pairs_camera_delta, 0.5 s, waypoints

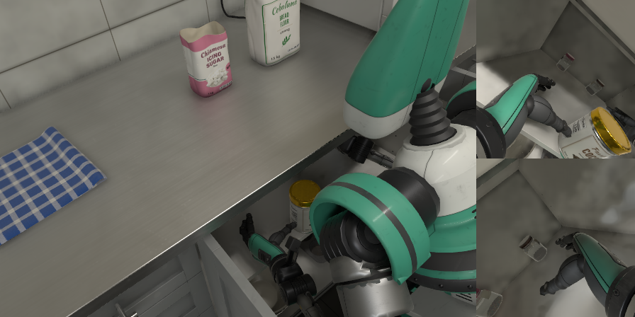R 200 -97 1330, -88 5 46, 31 -68 67, 96, tips 15 -12 123, 21 104 125, 4 106 125, -13 107 122, -27 101 104. L 83 165 1085, 28 -47 84, 96 12 -26, 96, tips 15 12 123, 21 -105 124, 5 -106 125, -12 -107 121, -29 -105 102. Camera 944, -10 -72 -68

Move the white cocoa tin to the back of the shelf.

R: position x=+9 y=+14 z=-16 rotation rx=-0.5 ry=-0.6 rz=-0.3 thumb thumb_x=+0 thumb_y=+0 thumb_z=+1 index index_x=+0 index_y=+1 index_z=+0 middle middle_x=+0 middle_y=+0 middle_z=+0 ring ring_x=+0 ring_y=+0 ring_z=+0 little little_x=+0 little_y=+2 little_z=-2 | L: position x=+43 y=+14 z=-18 rotation rx=+0.7 ry=+4.6 rz=+3.9 thumb thumb_x=+0 thumb_y=+0 thumb_z=+1 index index_x=+0 index_y=+0 index_z=+0 middle middle_x=+0 middle_y=+0 middle_z=+0 ring ring_x=+0 ring_y=+0 ring_z=+0 little little_x=+0 little_y=+0 little_z=+0
